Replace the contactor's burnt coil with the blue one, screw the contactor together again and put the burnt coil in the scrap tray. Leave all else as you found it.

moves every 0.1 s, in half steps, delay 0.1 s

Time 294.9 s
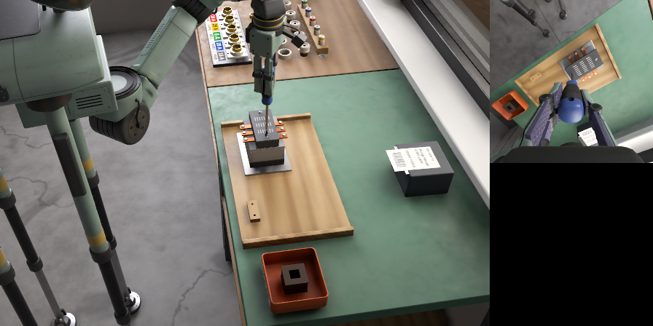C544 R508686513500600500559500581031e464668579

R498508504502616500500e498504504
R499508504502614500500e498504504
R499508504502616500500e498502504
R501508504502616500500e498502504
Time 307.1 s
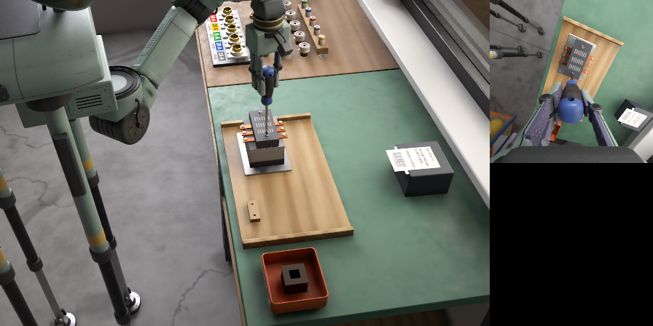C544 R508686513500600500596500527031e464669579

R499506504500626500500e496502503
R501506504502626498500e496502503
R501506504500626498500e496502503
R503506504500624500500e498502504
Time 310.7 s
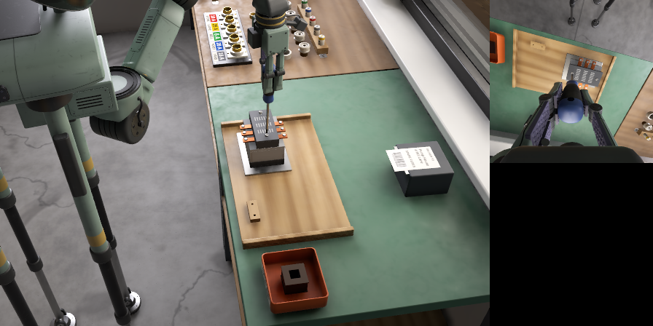C544 R510685514500600500452500588031e455658577

R499500504500376500500e498500502
R500500502500386500500e498500502
R500500502500424500500e498500502
hold
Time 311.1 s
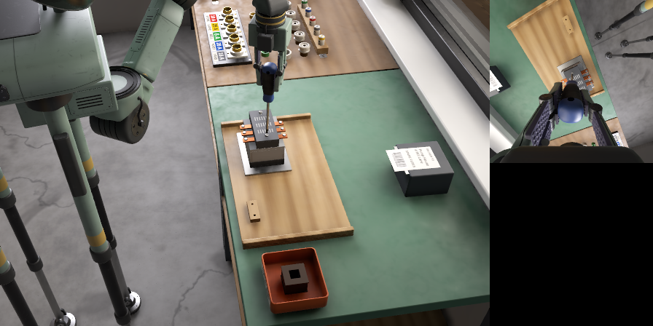C544 R510685514500600500403500523031e455658577

hold
R500498500500500500500
R500500500
R500504498e508508503
R498510498500504500500e515520508
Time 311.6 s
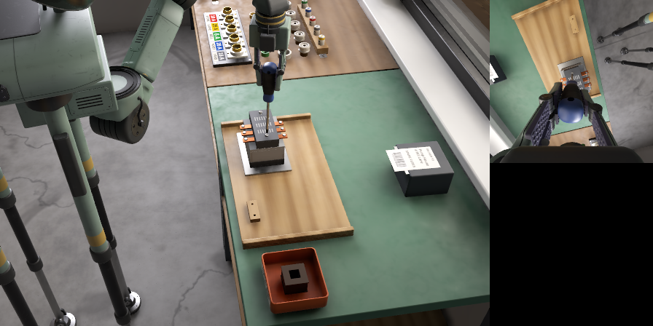C544 R510685515500600500402500517031e454658577

R500510498500524500500e523528509
R500508498500552500500e531534508
R500506498500584500500e543548508
R501506496500610500500e542544503
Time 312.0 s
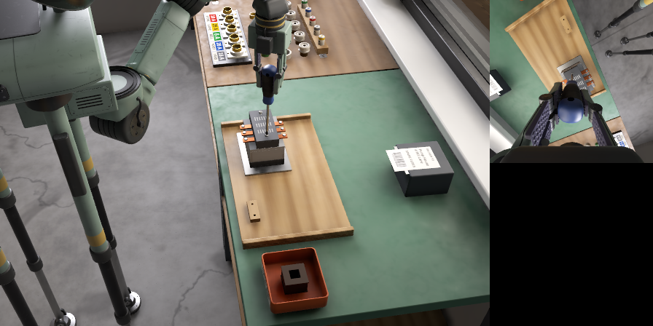C544 R510686514500600500409500541031e459663579

R500506498500622502500e524526501
R500506498500624502500e508510501
R498506498500626500500e502504502
R496506498500628500500e500504502
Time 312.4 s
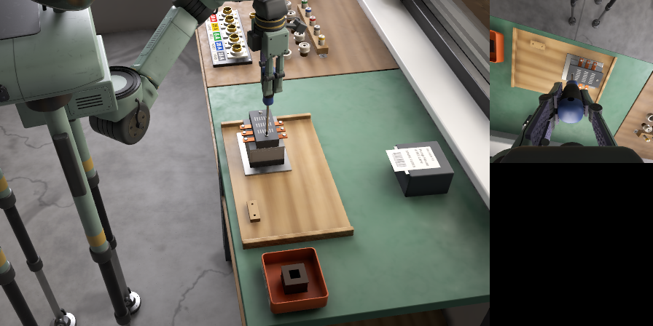C544 R509686513500600500473500596031e465668579

R496506499500624500500e500502502
R498506500500626500500e498502502
R498506500500624502500e498502502
R498506502500626500500e498502502
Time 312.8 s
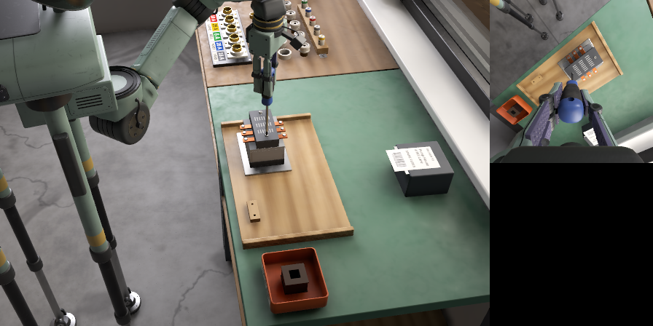C544 R509686513500600500558500582031e465669579

R498506502500626500500e497504506
R498506504500626500500e497504506
R499506504500626500500e496502503
R499506504500624500500e496502503
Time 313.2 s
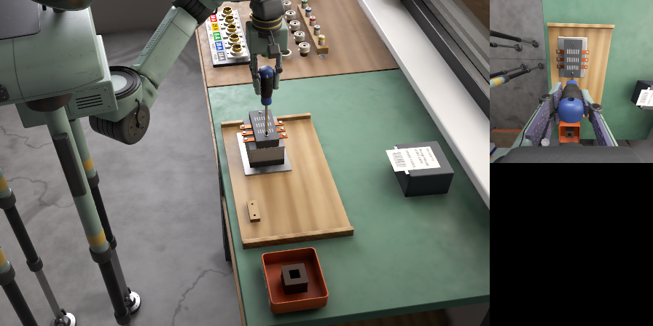C544 R508686513500600500600500506031e464669579

R499506504500628500500e496500503
R501506504500624500500e496500503
R501506504500624500500e498502504
R504506502500628500500e498502504
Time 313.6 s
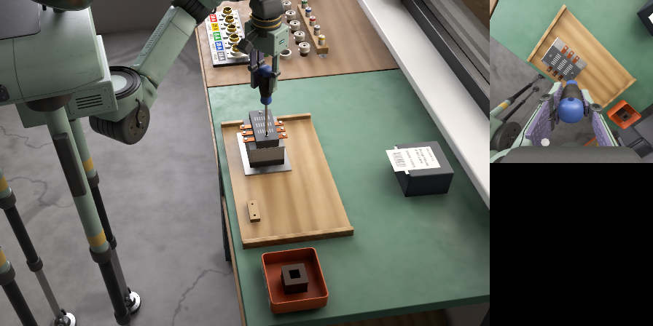C544 R508686514500600500558500418031e464669580

R504506502500626500500e498502504
R504506502500616500500e498502502
R504506502500574500500
R502506500500530500500e500504502
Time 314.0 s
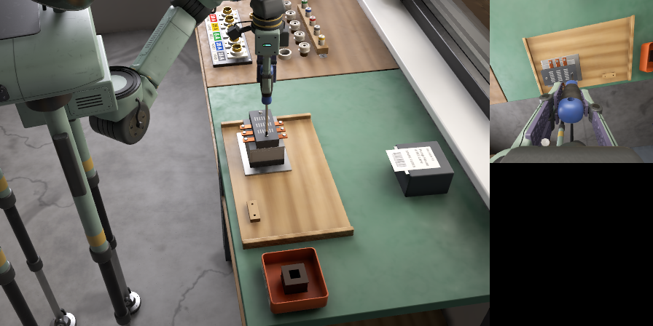C544 R508686515500600500489500401031e463669580

hold
hold
R502500500
R502494500e492490499
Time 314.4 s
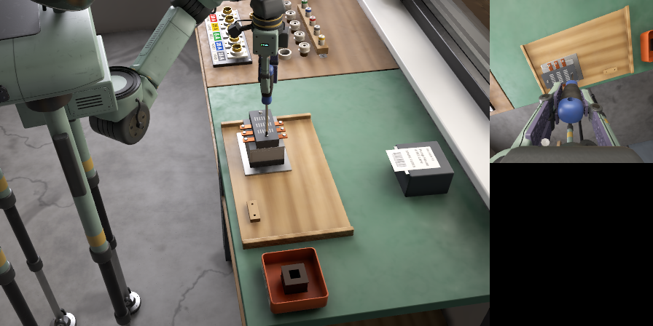C544 R508686515500600500483500401031e464669580

R500490500e490488499
R498490500500496498500e490488499
R498494500500476498500e484482500
R500498500500448500500
